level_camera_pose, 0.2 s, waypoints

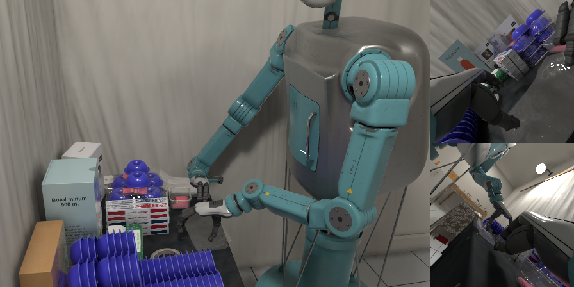R -6 730 1155, 3 66 -75, 2 -76 -65, 0, tips 15 40 125, 19 53 126, 6 45 63. L -20 713 1002, -34 94 1, 94 34 -1, 80, tips 15 1 124, 21 -94 126, 4 -95 125. Camera 755, 2 39 92, 100 -5 0
R499683539503566425502424435000t500500500i500500500m500500500 L495678500466594501594534499080t500500500i500500500m500500500

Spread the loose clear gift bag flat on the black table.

Rt501515494i500485494m500500501 L495679500466594501594534499080
